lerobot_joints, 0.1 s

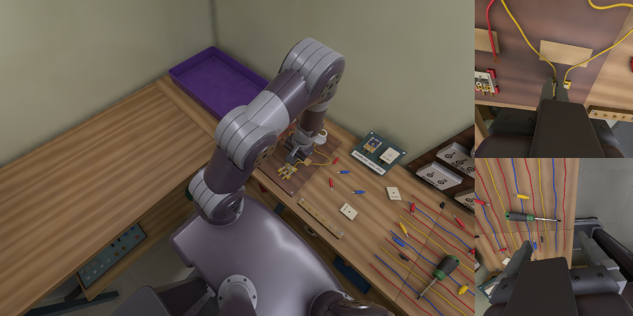R joints 40 9 31 95 0 45 42, 347 -429 171, 1 0 -100, -99 -13 -1, 94. L joints -5 31 22 108 0 19 4, 411 159 39, 0 0 -100, -2 -100 0, 9. Torso joints 695. Base. Camera -12 45 739, 34 34 -88, 71 -70 0
{"right_j1.pos": 40.1, "right_j2.pos": 9.1, "right_j3.pos": 30.9, "right_j4.pos": 94.7, "right_j5.pos": 0.4, "right_j6.pos": 44.7, "right_j7.pos": 42.2, "right_grip.pos": 100, "left_j1.pos": -4.9, "left_j2.pos": 31.1, "left_j3.pos": 22.1, "left_j4.pos": 107.8, "left_j5.pos": -0.1, "left_j6.pos": 19.0, "left_j7.pos": 3.6, "left_grip.pos": 9, "t1.pos": 695.4, "forward.pos": 0.0, "left.pos": 0.0, "turn_left.pos": 0.0}

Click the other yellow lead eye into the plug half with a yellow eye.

{"right_j1.pos": 40.1, "right_j2.pos": 9.1, "right_j3.pos": 30.9, "right_j4.pos": 94.7, "right_j5.pos": 0.4, "right_j6.pos": 44.7, "right_j7.pos": 42.2, "right_grip.pos": 100, "left_j1.pos": -4.9, "left_j2.pos": 29.6, "left_j3.pos": 22.0, "left_j4.pos": 108.8, "left_j5.pos": -1.4, "left_j6.pos": 19.9, "left_j7.pos": -9.2, "left_grip.pos": 40, "t1.pos": 695.4, "forward.pos": 0.0, "left.pos": 0.1, "turn_left.pos": 0.0}
